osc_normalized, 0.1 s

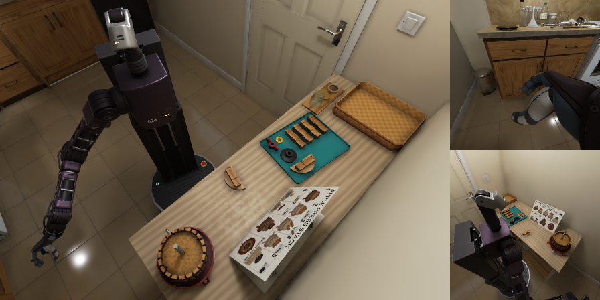R 380 -604 78, 62 -17 -77, -25 -97 1, 44, tips 13 11 104, 20 68 105, 6 68 105, -8 34 56, -18 33 50. Base. Camera 798 -22 1066, -48 22 -85, 44 90 -2

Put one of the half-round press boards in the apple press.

[0.000, 0.112, 0.002, 0.003, 0.014, 0.080, -0.09, 0.000, 0.000, 0.000, 0.000, 0.000, 0.000, 0.000, 0.000, 0.000, 0.000, 0.000, 0.000, 0.000, 0.000, 0.000, 0.000, 0.000, 0.000]
